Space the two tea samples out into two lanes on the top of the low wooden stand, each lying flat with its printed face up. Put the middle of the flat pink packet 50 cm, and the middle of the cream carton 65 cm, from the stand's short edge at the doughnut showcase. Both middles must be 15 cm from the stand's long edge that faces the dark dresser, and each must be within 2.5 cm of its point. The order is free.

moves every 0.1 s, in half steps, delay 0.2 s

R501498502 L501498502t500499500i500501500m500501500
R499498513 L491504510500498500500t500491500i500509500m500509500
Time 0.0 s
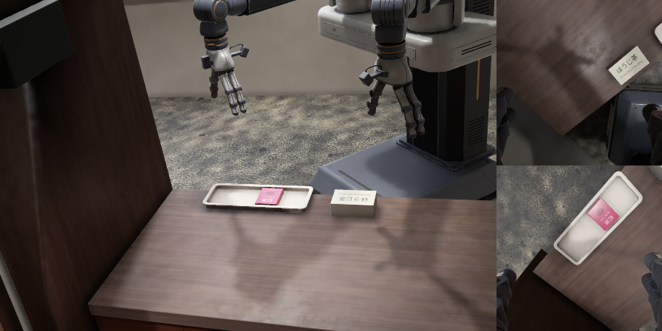C528 R461652625500600501547501412126t500425646i512574647m488574647e478592644 L558648556501600500453500588126t500575645i512426647m488426647e567590580

R495496534 L476516522498492501500t500488500i500512500m500512500
R492496558 L456530537498486501500t500489500i500511500m500511500
R489496579 L444542550499482503500t500491500i500511500m500511500
R485498593 L433550556499480503500t500493500i500511500m500511500
R483498598 L430554560499478503500t500494500i500510500m500510500
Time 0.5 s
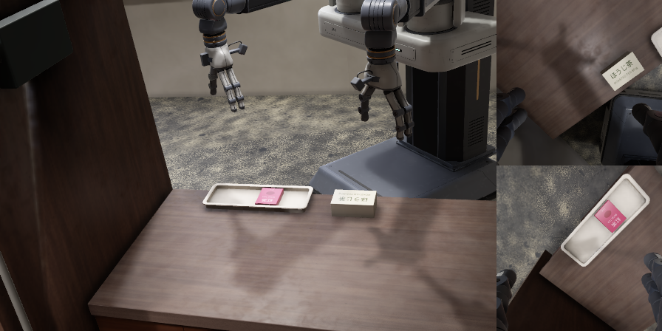C528 R459652635500600501547501412126t500425646i512574647m488574647e477592653 L550654563500600499446501584105t500562646i512440647m488440647e562594586

R483498600 L427554561497478503500t500494500i500504500m500504500
R483498600 L428554560497478503500t500494500i500503500m500503500
R484498595 L428554560499478503500t500501500i500503500m500503500
R486498590 L428554560499478503500t500493501i500511500m500511500
R487498575 L428552560499478503500t500498500i500501500m500501500
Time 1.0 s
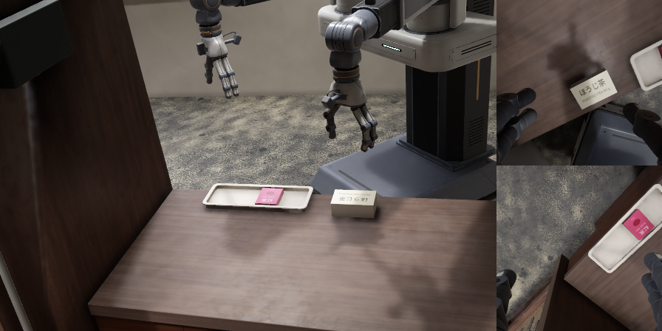C528 R455652660500600501547501412126t500425646i512574647m488574647e475592675 L532669577499600497431501572088t500554646i512449647m488449647e548606599

R491498557 L429552562497478503500t500491500i500506500m500506500
R495498532 L430554560499478503500t500500499i500496500m500496500
R499498515 L430554560499478503500
L428554559499478503500
L428554560497478503500
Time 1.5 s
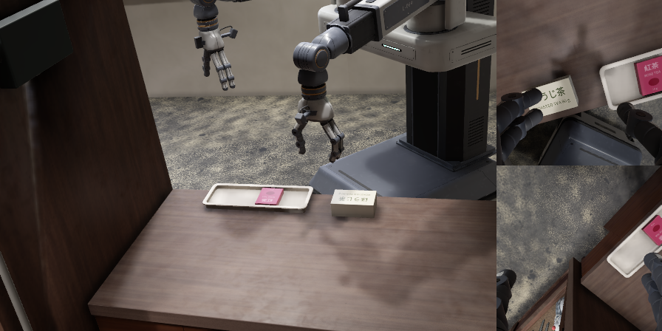C528 R453652672500600501547501412126t500425646i512574647m488574647e474592686 L514683592499600495418501557080t500550646i512452647m488452647e534618612

L428554560499478503500
L428552560499476503500
L428552560499476503500
L430554560497478503500
L438556553499480503500
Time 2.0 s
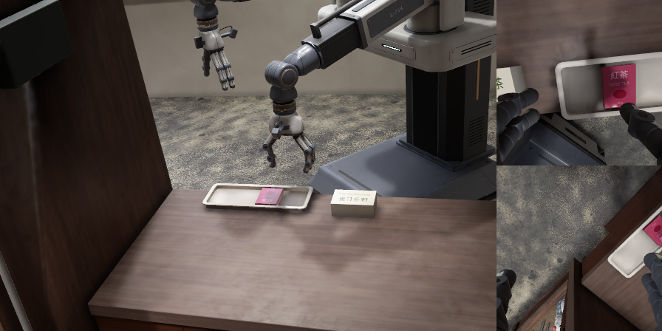C528 R453652672500600501547501412126t500425646i512574647m488574647e474593686 L496697607498600493408501540083t500551646i512451647m488451647e518629624

L449560542499484503500
L467558527499490503500
L484550514
L496532506
L499514503
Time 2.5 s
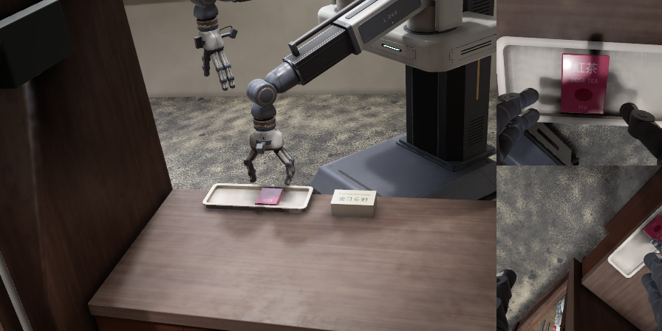C528 R453652672500600501547501412126t500425646i512574647m488574647e474593685 L484712616498600491404500529083t500551646i512451647m488451647e507642632

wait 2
L502496499
hold
L502496499
R503494501 L502494499
hold
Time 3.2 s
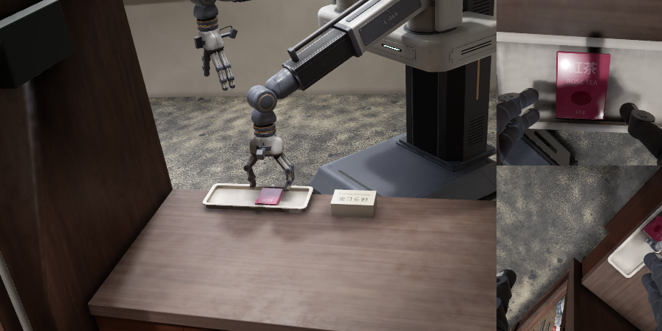C528 R453652672500600501547501412126t500425646i512574647m488574647e474593686 L484714617497600491404500529083t500551646i512451647m488451647e507644632

hold
hold
L499512496
L495528493502500499500
L495534493
L499526496
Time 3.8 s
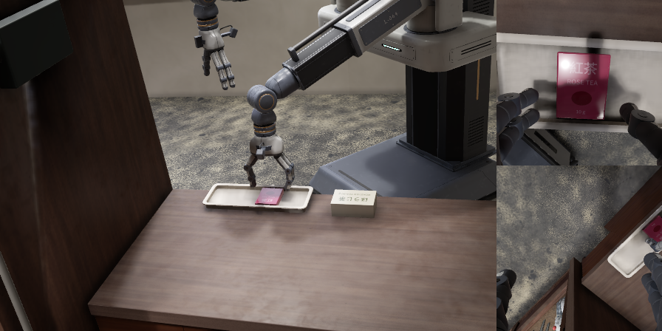C528 R453652672500600501547501412126t500425646i512574647m488574647e475592686 L484716616498600491404500529083t500551646i512451647m488451647e507646631

L502514499
hold
hold
hold
hold
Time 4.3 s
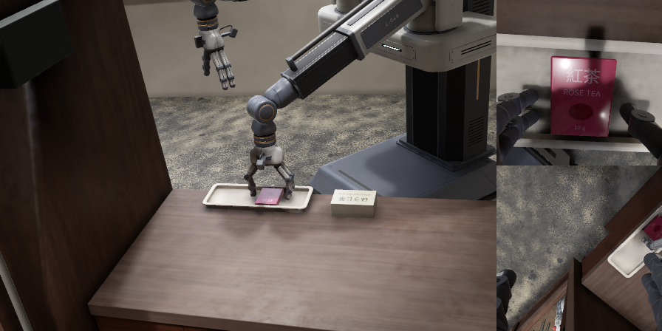C528 R453652672500600501547501412126t500425646i512574647m488574647e475592686 L484721615498600492404500529083t500551646i512451647m488451647e506650630

hold
L501498502
L499498503
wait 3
Lt500494500i500504500m500504500
hold
Li500504500m500504500
Li500504500m500504500
Li500504500m500504500
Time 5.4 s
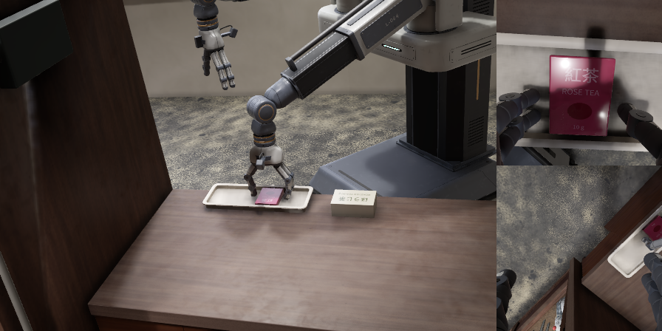C528 R453652672500600501547501412126t500425646i512574647m488574647e475592686 L483721616498600492404500529076t500546646i512453647m488453647e506650630

Lt500504500i500505500m500505500
Li500505500m500505500
Li500505500m500505500
Li500505500m500505500
Li500505500m500505500
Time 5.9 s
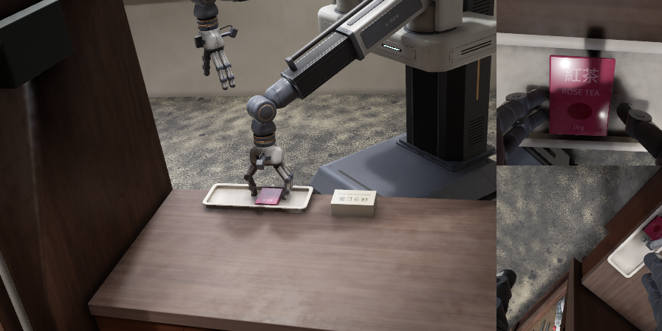C528 R453652672500600501547501412126t500425646i512574647m488574647e475592686 L483721616498600492404500529072t500549646i512460647m488460647e506650630

Li500505500m500505500
Li500505500m500505500
Li500505500m500505500
Li500505500m500505500
Li500506500m500506500
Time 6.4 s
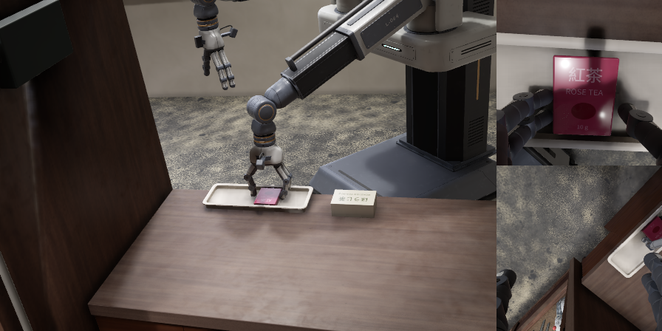C528 R453652672500600501547501412126t500425646i512574647m488574647e475592686 L483721616498600492404500529065t500549646i512467647m488467647e506650630

Li500506500m500506500
Li500506500m500506500
Li500506500m500506500
Lt500498500i500501500m500501500
Lt500493500i500502499m500502499
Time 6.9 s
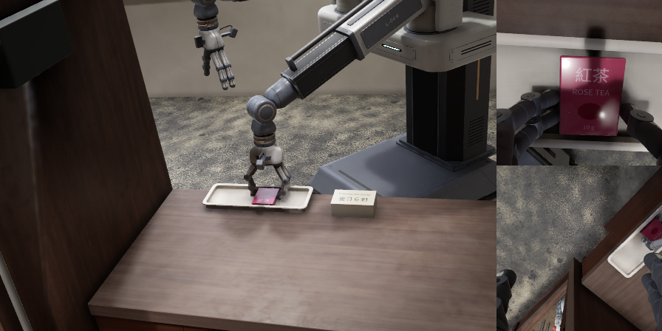C528 R453652672500600501547501412126t500425646i512574647m488574647e475592686 L483721616498600492404500529060t500550646i512473647m488474647e506650630

Lt500490500i500503499m500503499
Lt500492500
L502486499t500493500i500506499m500506499
L504468499499502503500
L504456499
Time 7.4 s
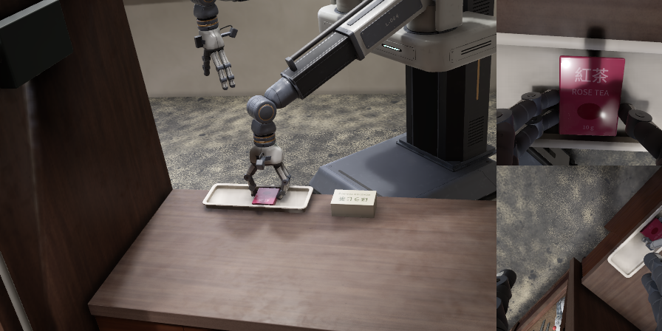C528 R453652672500600501547501412126t500425646i512574647m488574647e475592686 L483720616498600492404500529058t500548646i512473647m488473647e506649630

L502456499
L500466500
hold
hold
hold
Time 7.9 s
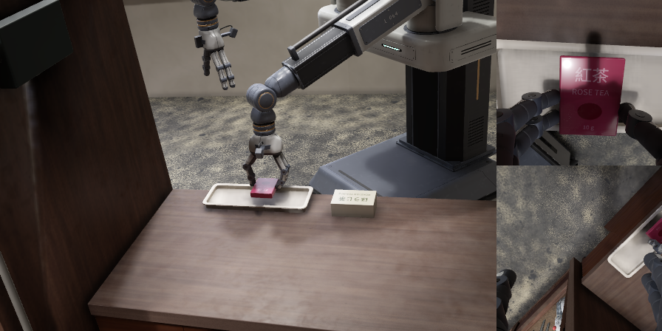C528 R453652672500600501547501412126t500425646i512574647m488574647e475592686 L484712615497600492405499530058t500548646i512473647m488474647e507642631

hold
L507496478498500501500
L513496455496500501500
L519496425494500502500
L524498410492500501500
L528498398492500501500
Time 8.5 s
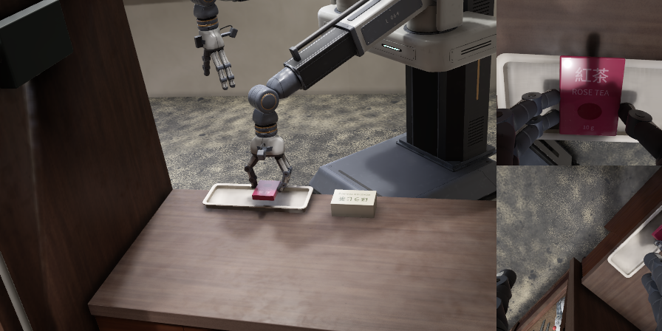C528 R453652672500600501547501412126t500425646i512574647m488574647e475592686 L486712607496599490405499530058t500548646i512473647m488474647e509642625

L528498396491500503500
L527496394491500503500
L528496396491500503500
L528496396490498502500
L528498396490498502500
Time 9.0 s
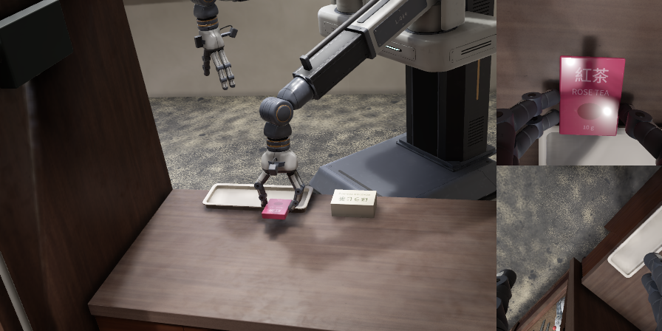C528 R453652672500600501547501412126t500425646i512574647m488574647e475592686 L493712581494598483405500530058t500548646i512473647m488474647e515643606

L528498396491500503500
L528496396491500503500
L528496396491500503500
L526496397490500502500
L528498398490500502500
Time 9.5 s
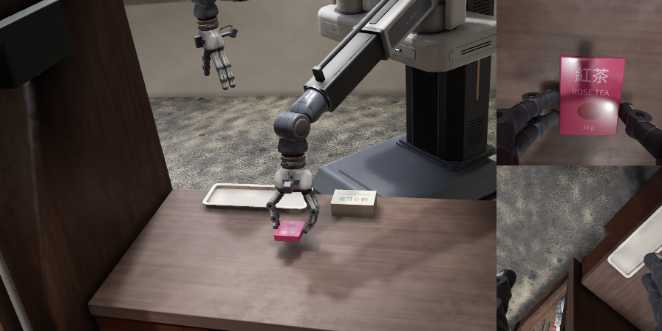C528 R453652672500600501547501412126t500425646i512574647m488574647e475592686 L499712554492597476404500529058t500548646i512473647m488474647e521644586

L528498398490500502500
L527506405492500503500
L523516417492500503500
L514528450
L506536481
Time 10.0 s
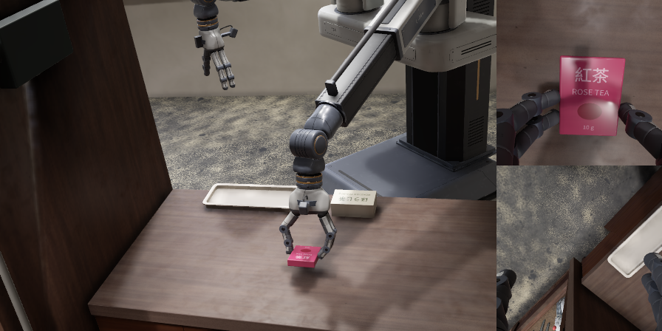C528 R453652672500600501547501412126t500425646i512574647m488574647e475592686 L506714529490595469404500529058t500548646i512473647m488474647e526647568

L502532499
L501524502
L501512502
hold
hold
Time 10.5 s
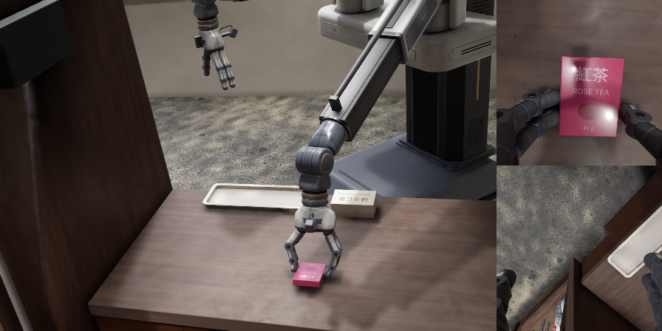C528 R453652672500600501547501412126t500425646i512574647m488574647e475592686 L507721527490594468404500529058t500548646i512473647m488474647e526654565

L501498502t500495500i500504499m500504499
L501496502t500498500i500501500m500501500
Lt500501500i500499500m500499500
L501490502t500502500i500498500m500498500
L501472502t500503500i500496500m500497500
L501448504t500504500i500495500m500496500
L509430518t500511500i500481500m500481500
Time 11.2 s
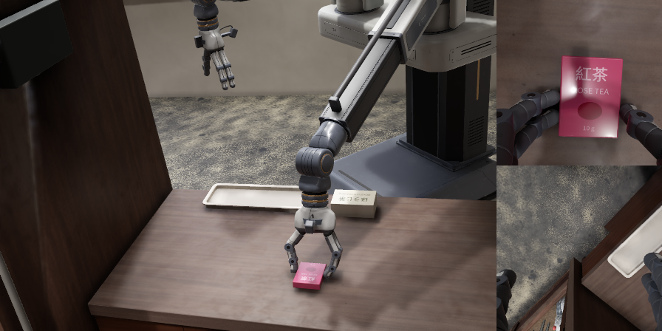C528 R453652672500600501547501412126t500425646i512574647m488574647e475592686 L507721527490594468404500529061t500550645i512472647m488472647e526652566

L518424538t500518500i500472499m500472499
L533444567502500499500t500521500i500470499m500467499
L544470586504500499500i500473500m500473500
L550488597506500498500t500507500
L549492597506500498500t500503500i500489500m500490500
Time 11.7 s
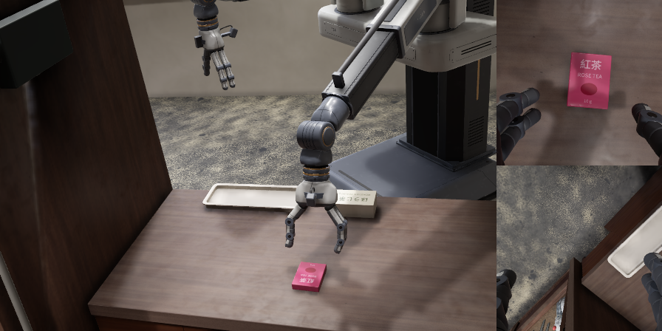C528 R453652672500600501547501412126t500425646i512574647m488574647e475592686 L511706536490595469404500529112t500571646i512442647m488442647e532640577

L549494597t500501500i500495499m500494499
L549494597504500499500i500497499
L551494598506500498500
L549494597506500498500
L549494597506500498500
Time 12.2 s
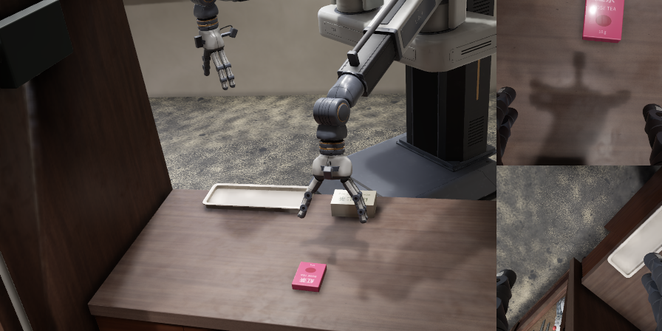C528 R453652672500600501547501412126t500425646i512574647m488574647e475592686 L523705561492596472404500530126t500576646i512427647m488427647e545637599

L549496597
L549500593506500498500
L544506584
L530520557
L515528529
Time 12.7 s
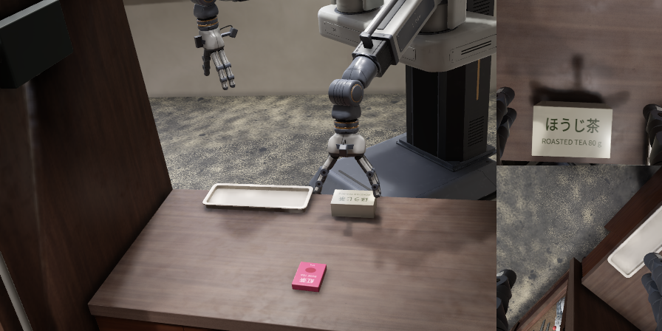C528 R453652672500600501547501412126t500425646i512574647m488574647e475592686 L535705585493597476404500530126t500576646i512426647m488426647e556636619

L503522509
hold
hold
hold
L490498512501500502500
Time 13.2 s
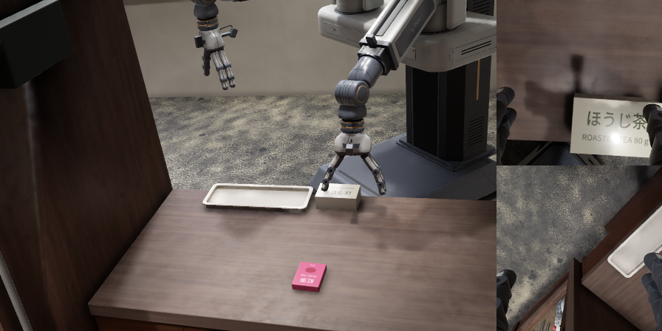C528 R453652672500600501547501412126t500425646i512574647m488574647e475592686 L538709591493597476404500530126t500576646i512426647m488426647e558639622

L476498528501502504500
L465500543502504506500
L460504547504504505500
L470518534
L485532516501502502500
L497536503
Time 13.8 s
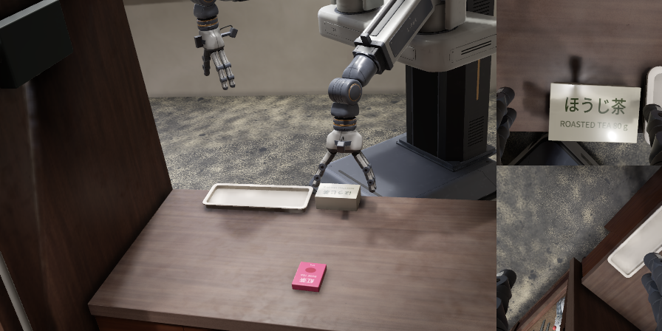C528 R453652672500600501547501412126t500425646i512574647m488574647e475592686 L531710599490597478405497532126t500576646i512426647m488426647e553640627

L501528502
L502514499
hold
hold
L501498502
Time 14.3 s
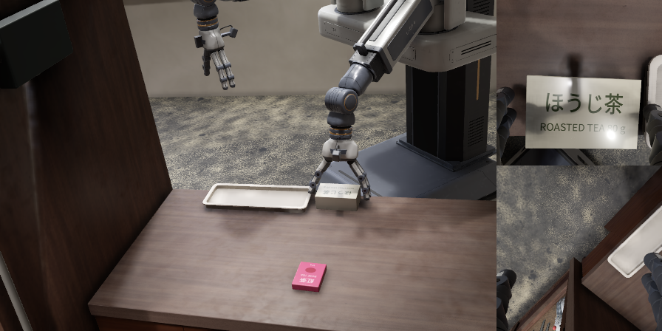C528 R453652672500600501547501412126t500425646i512574647m488574647e475592686 L530717600489597478405497532126t500576646i512426647m488426647e553645627

hold
Lt500494500i500505500m500505500
hold
Lm500505500
Lt500497500i500504500m500504500
Lt500497500i500504500m500505500
Lt500497500i500504500
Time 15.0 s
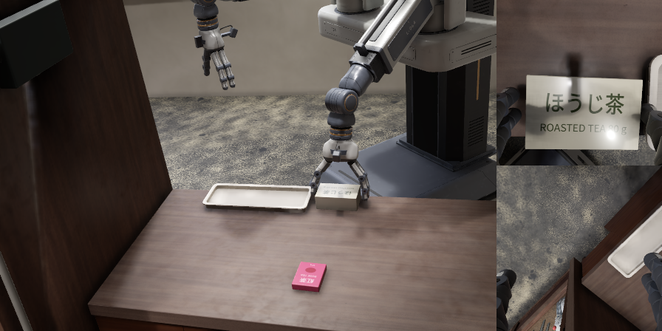C528 R453652672500600501547501412126t500425646i512574647m488574647e475592686 L530717600489597478405497532118t500568646i512434647m488434647e553645628

Lt500501500i500504500m500504500
Lt500503500i500504500m500504500
Li500504500m500504500
Li500504500m500504500
Li500504500m500504500
Li500504500m500504500
Li500504500m500505500
Li500504500m500505500
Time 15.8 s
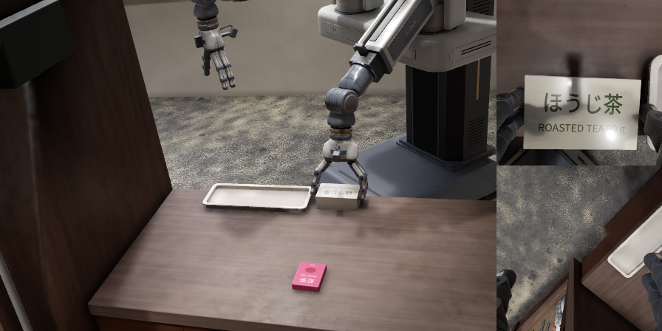C528 R453652672500600501547501412126t500425646i512574647m488574647e475592686 L530717600489597478405497532112t500571646i512441647m488441647e553645628

Li500504500m500505500
Li500504500m500499500
Lt500496500i500499500m500501500
Lt500491501i500501500m500503500
Lt500490501i500503500m500505500
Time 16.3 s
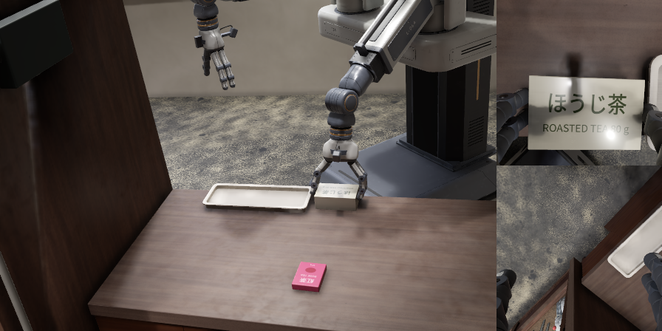C528 R453652672500600501547501412126t500425646i512574647m488574647e475592686 L530717600489597478405497532110t500572645i512445647m488445647e553645628

Li500506501m500506501
L500486500t500493502i500508501m500508501
L500466500
L500452500i500507500
L497450499
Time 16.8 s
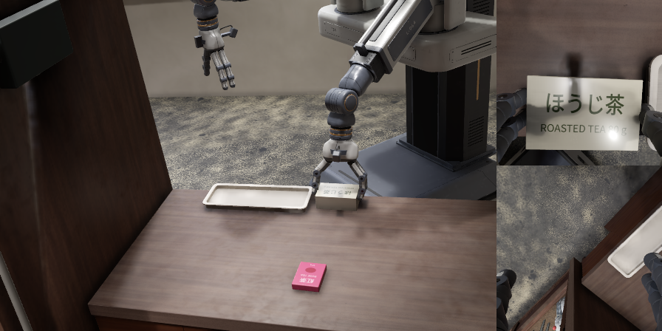C528 R453652672500600501547501412126t500425646i512574647m488574647e475592686 L530716600489597478405497532106t500567645i512445647m488445647e553643628

L497462497
L497480499
hold
hold
hold
